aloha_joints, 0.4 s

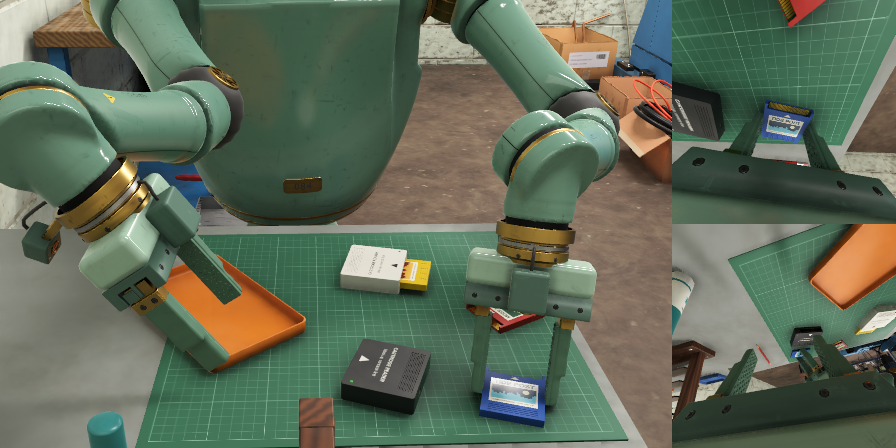R joints 82 -23 50 65 86 163 13, 653 -137 911, 6 57 -82, -98 18 5, 79. L joints 72 20 -51 75 80 -102 46, 668 131 817, 32 -15 -94, 43 90 0, 56. Torso joints 222. Camera 1169 -131 1254, -88 16 -45, 18 98 1
[1.248, 0.342, -0.884, 1.307, 1.394, -1.789, 0.801, 0.51, 1.432, -0.403, 0.868, 1.135, 1.496, 2.847, 0.221, 0.72, 0.222]

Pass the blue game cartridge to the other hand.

[1.260, 0.339, -0.885, 1.303, 1.409, -1.806, 0.804, 0.42, 1.437, -0.401, 0.870, 1.126, 1.489, 2.852, 0.211, 0.72, 0.221]
